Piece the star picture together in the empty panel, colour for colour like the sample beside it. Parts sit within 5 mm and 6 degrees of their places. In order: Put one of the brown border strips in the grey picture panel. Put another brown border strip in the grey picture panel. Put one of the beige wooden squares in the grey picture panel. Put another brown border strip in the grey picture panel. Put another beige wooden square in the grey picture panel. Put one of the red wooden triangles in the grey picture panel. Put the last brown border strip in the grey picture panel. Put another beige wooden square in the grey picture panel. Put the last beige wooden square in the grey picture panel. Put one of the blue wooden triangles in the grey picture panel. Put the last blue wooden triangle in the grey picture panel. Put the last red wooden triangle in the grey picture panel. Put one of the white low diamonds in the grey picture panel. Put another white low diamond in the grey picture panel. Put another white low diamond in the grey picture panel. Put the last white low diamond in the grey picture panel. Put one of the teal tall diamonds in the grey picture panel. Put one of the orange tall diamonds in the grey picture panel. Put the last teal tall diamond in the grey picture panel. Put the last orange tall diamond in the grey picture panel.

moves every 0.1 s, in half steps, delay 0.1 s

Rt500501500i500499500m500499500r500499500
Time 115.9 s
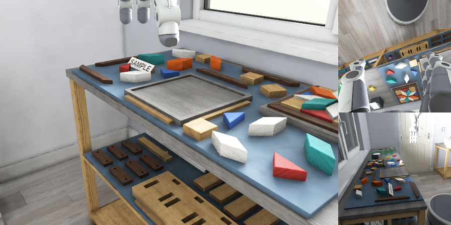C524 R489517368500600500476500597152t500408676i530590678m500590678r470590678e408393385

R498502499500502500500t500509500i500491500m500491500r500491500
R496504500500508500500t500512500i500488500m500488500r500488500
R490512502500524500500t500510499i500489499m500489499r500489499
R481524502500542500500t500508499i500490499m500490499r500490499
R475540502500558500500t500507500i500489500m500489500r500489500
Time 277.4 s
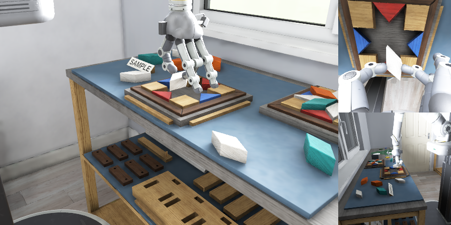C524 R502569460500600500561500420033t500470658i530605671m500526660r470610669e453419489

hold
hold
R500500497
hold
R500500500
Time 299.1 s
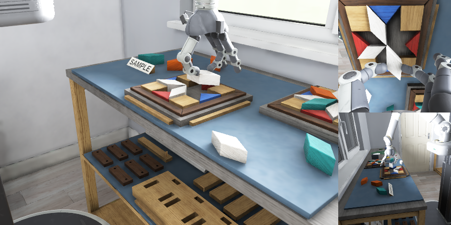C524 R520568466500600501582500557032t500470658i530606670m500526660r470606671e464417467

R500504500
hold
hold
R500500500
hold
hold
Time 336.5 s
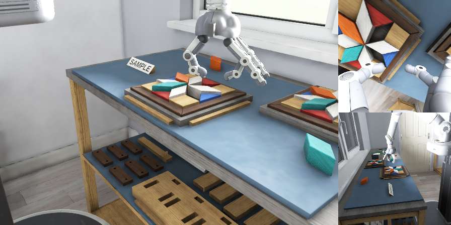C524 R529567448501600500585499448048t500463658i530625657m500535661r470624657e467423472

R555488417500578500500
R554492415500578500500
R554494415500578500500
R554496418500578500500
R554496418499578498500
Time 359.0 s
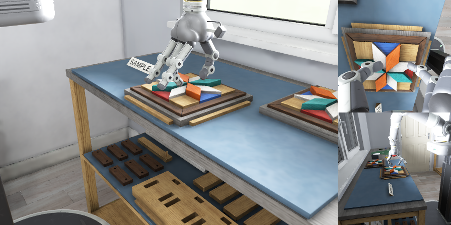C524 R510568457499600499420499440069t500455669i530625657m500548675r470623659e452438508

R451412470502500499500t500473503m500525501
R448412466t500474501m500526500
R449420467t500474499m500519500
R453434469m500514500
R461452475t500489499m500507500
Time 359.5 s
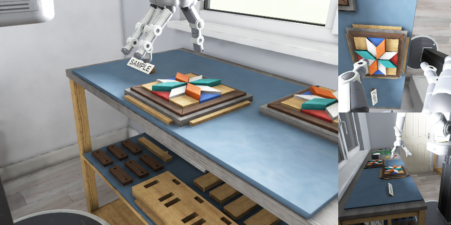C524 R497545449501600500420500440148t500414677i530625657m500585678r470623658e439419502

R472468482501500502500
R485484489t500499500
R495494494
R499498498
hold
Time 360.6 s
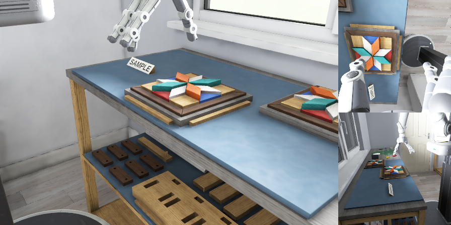C524 R491539445500600500420500440152t500407676i530625657m500591678r470623658e432412498

hold
hold
hold
hold
hold
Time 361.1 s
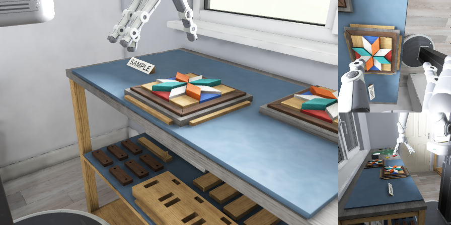C524 R491539445500600500420500440152t500407676i530625657m500591678r470623658e432412498

done
